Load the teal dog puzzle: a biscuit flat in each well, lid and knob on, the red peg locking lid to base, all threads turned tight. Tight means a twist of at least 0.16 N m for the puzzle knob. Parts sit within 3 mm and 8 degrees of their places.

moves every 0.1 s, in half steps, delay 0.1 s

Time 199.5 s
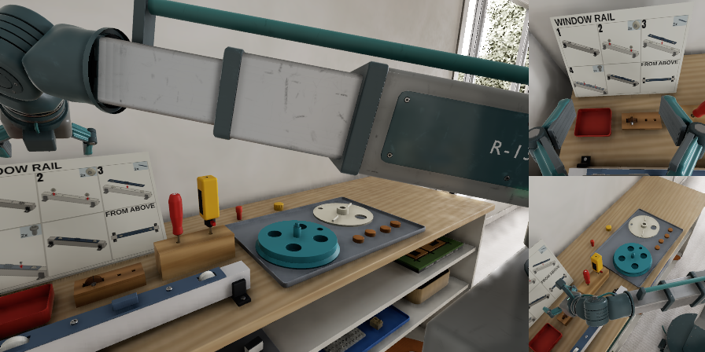C514 R409516364450554568583507555096e462490324

hold
B495500500
B483500500
B468500500
B455500500
B447500500
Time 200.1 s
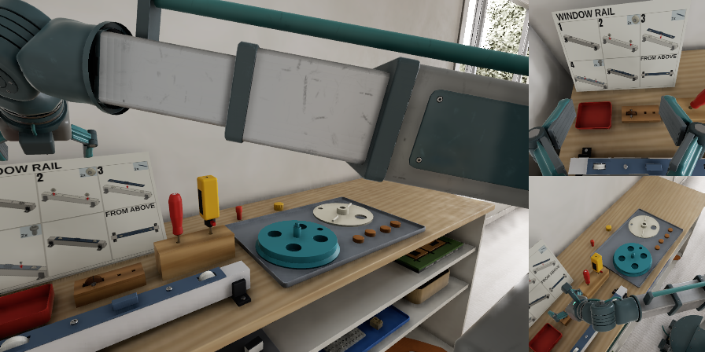C514 R414516357450554568583507555096e465490318

B445500500
B449500500
B458500500
B472500500
B488500500
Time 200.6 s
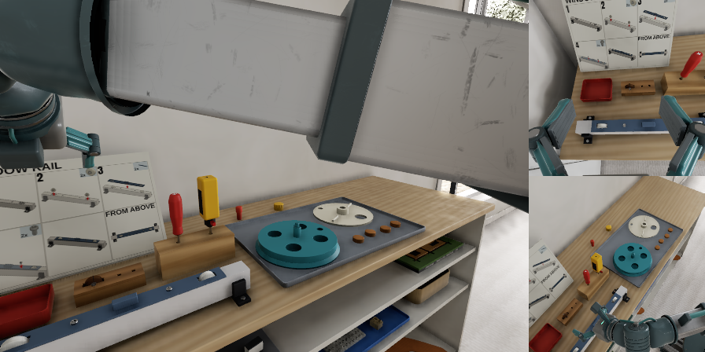C514 R429515334450554568583507555096e480490295

hold
hold
hold
hold
hold
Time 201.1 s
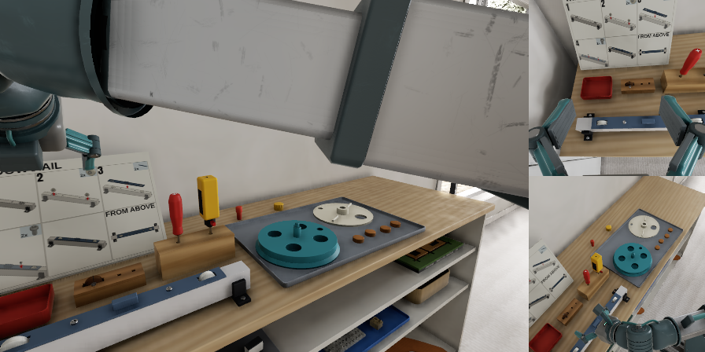C514 R429515333450554568583507555096e482490293

hold
R521504515498502500460
R542510531498502498460
R571518553496504498460
R590524564494506498460
R602528573492508498469
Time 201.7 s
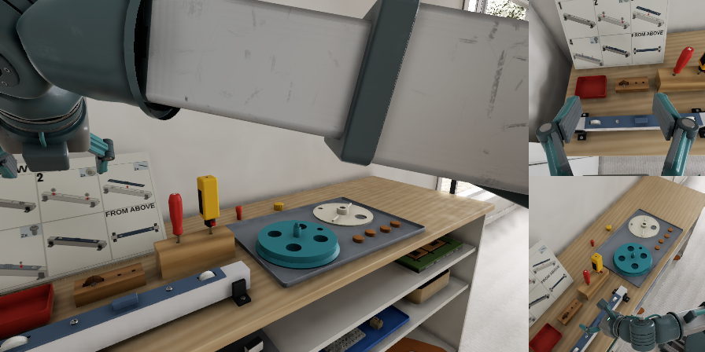C514 R435517338451555568584507554077e487491296

R606528575492510496500
R605528577492510494500
R606530575492512494500
R606532575492512494500
R606532575492512496500
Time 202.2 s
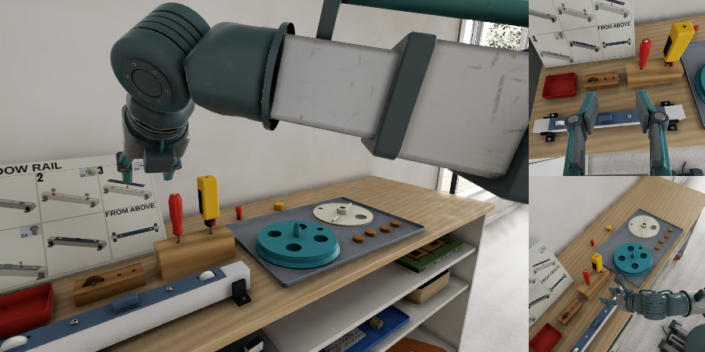C514 R458523354458561567587507548046e506494310

R606532575492512494500
R606532575492514494500
R606532575492514494500
R606534575492514494500
R606534575492514494500
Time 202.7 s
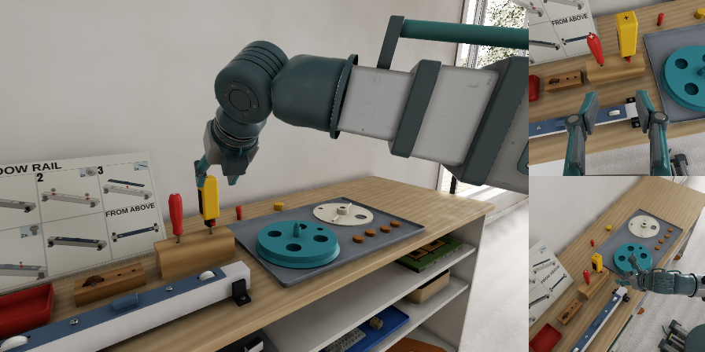C514 R481530370467566567592506539046e523498323

R606536575492514494500
R604536575490514495500
R604538575492514496500
R604538575492514496500
R604540573492514496500
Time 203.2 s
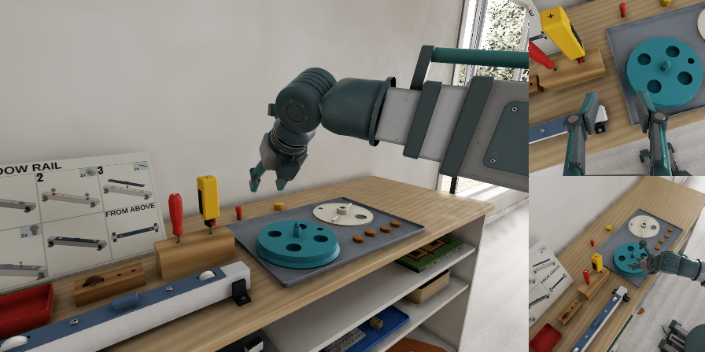C514 R504538387476572565595505529046e538502336

R604540573492512496500
R602542573492510496500
R602542573492510496500
R602546573492510496500
R602546573492510498500
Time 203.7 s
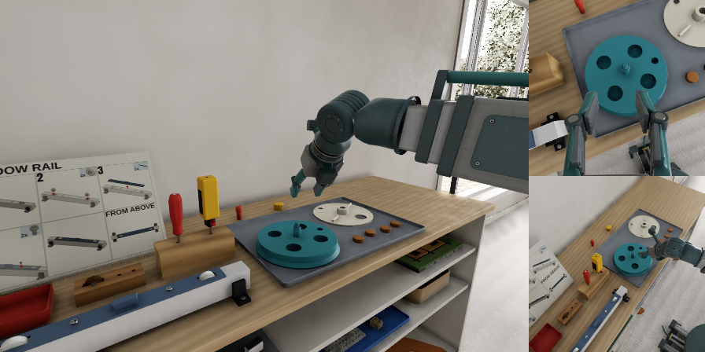C514 R527548403484576563598503521046e553507350

R600550572492510498500
R600552570492510496500
R598556568494510496500
R596562566494510496500
R592568566494510496500
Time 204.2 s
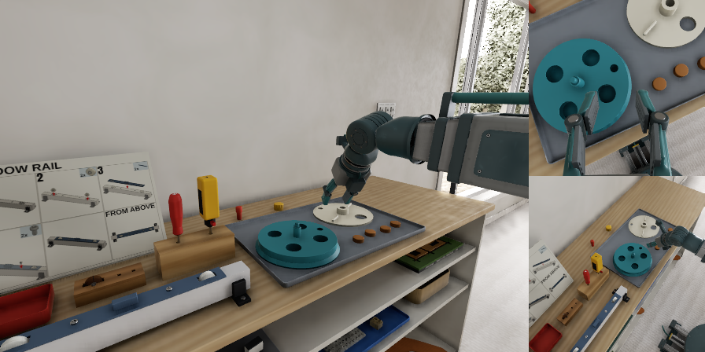C514 R549559419490580559599502514046e568514365

R584576561494510496500
R575582553494508498500
R554578537496506498500
R533566522498504498500
R513542509
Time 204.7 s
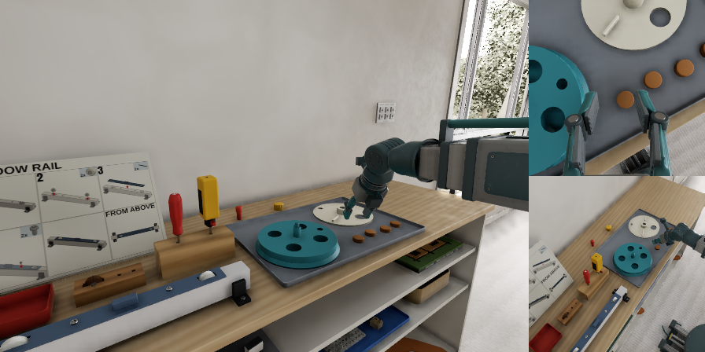C514 R567576432495583556600501507046e579527377

hold
hold
hold
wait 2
R502514502
R504530502498502500500
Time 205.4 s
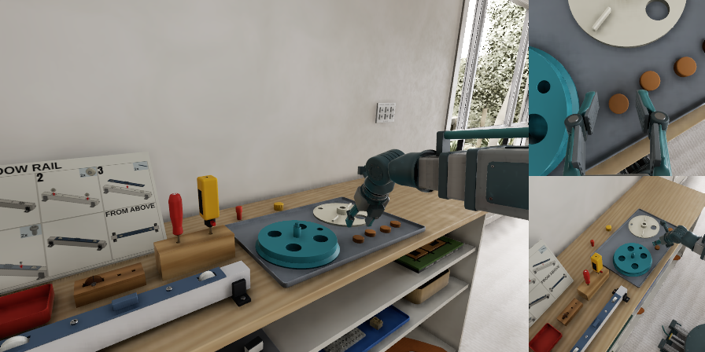C514 R569581433496583556600500506046e580531378

R504542504
R502542502
R500536500500500500500
R500528500
R500516500
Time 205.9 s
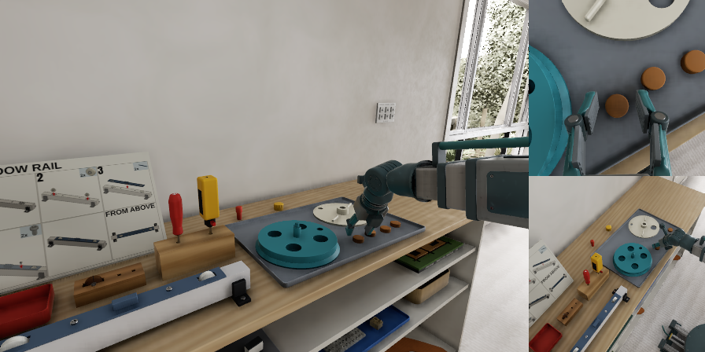C514 R569589434497583555600500505046e580537379

hold
hold
hold
R500500500500500500481
hold
hold
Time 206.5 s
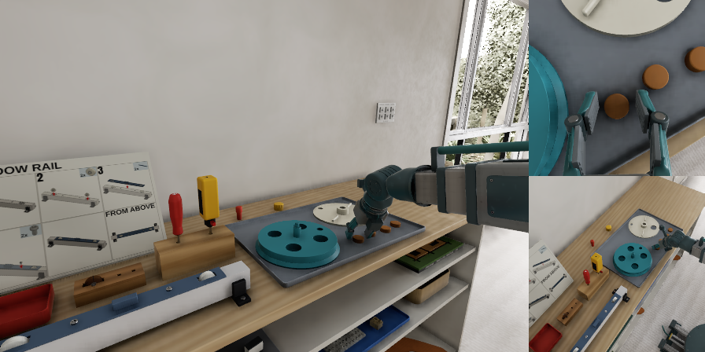C514 R569591434497583555600500506046e580538379

hold
hold
hold
R500496500
R496480500500498500500
R490462497500496500500
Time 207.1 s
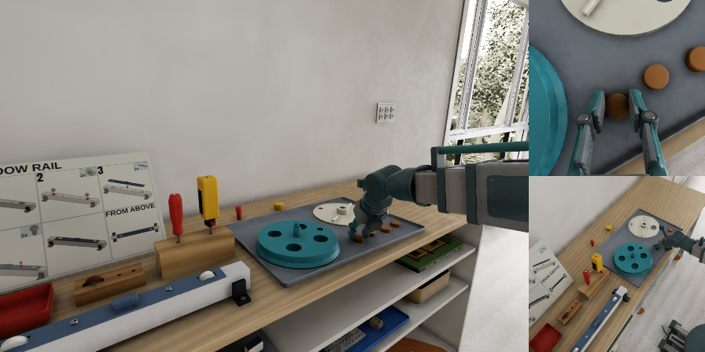C514 R569590434497583555600500506029e580538379

R467446490500490500500
R441438482500486500500
R418448473500484500500
R404460470500482500500
R398478468500482500500
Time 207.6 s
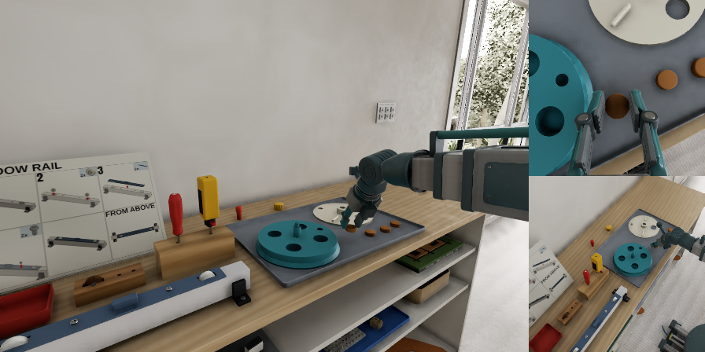C514 R560580431493583555599500513029e575530377

R400490470500484500500
R418504473500488502500
R441510480500490502500
R469510490
R486506495
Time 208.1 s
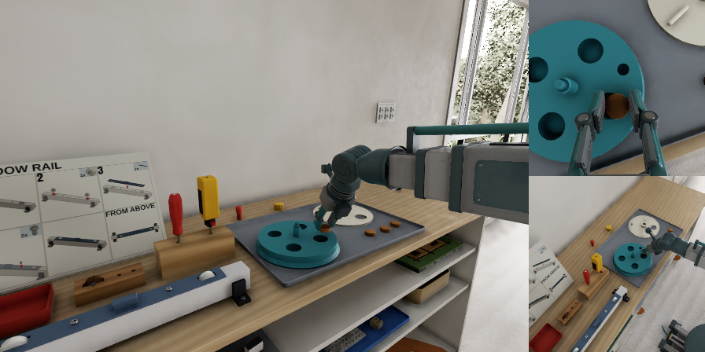C514 R541578425487583554597500523029e562528373

hold
hold
hold
R498514502
R496526502
R496532502
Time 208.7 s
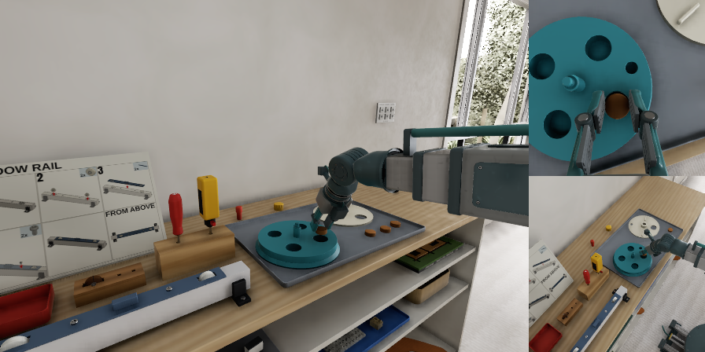C514 R539580424486583554597500525029e560530373

R498526500
R500518500
R502508500
hold
hold
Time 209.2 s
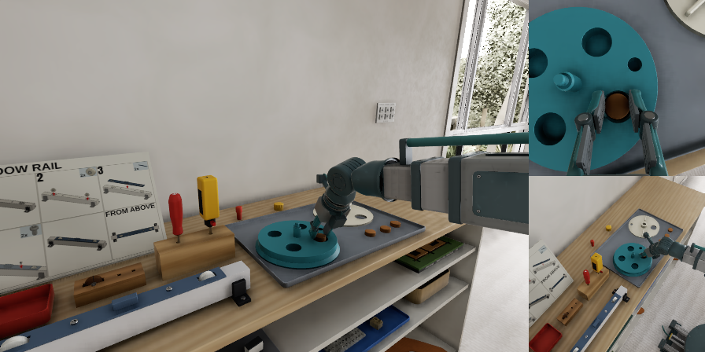C514 R539584424486583554597500525029e560533373

hold
R500500500500500500516
hold
hold
hold
hold
